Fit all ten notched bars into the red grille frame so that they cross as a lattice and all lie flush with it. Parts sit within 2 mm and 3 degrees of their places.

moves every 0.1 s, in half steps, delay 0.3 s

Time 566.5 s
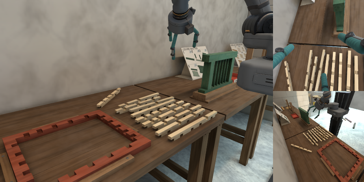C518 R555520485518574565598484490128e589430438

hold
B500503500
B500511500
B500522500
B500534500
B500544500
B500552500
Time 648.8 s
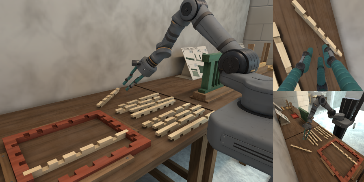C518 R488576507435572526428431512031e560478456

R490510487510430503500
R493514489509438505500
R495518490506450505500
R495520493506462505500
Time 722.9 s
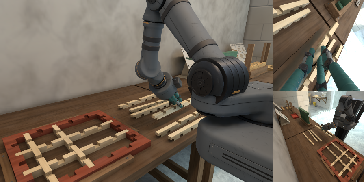C518 R549579451552566555545425548021e521474396

R377496518500438500500
R374500516500434503500e505500478
R373500513500432503500
R376500507499432502500
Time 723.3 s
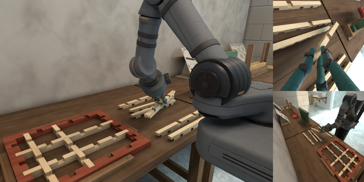C518 R529576454531565569526424560021e519472388

R377500503499430502500
R382500497499428502500
R386500489497426503500
R389500482497426503500
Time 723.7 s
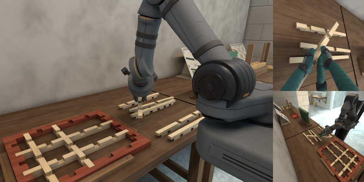C518 R502576457495565576494424565021e519472386

R396500474499424502500
R404500465499424502500
R409500456497424503500
R415500449497424503500
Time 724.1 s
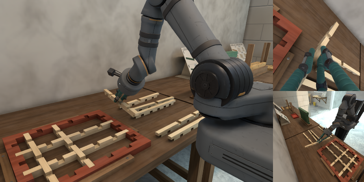C518 R477576455458566563462425554021e521473391

R422500444499422502500
R430500438499422502500
R436500430497424500500
R443502425497424500500
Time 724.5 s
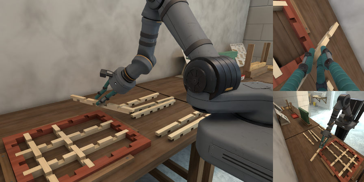C518 R457576446432566531439425526021e521473403

R448502422499426502500
R454506424499432502500
R460510429499438502500
R468514442499450502500
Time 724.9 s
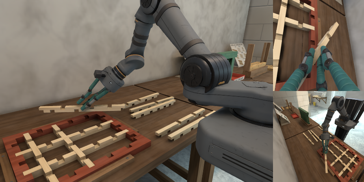C518 R442576431426567490434425489021e517476415

R478516455499462502500
R486518470499476502500
R491520482499486502500
R495518493500494500500
